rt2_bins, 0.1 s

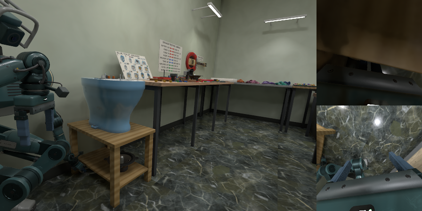R 346 -298 657, -1 0 -100, 0 -100 0, 110. L 212 470 45, 36 44 -82, 75 -66 -2, 10. Base. Camera 643 -798 846, 13 98 -18, 99 -12 5

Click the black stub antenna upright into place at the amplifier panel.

0 128 128 128 128 128 128 0 128 128 128 127 129 127 255 128 128 128
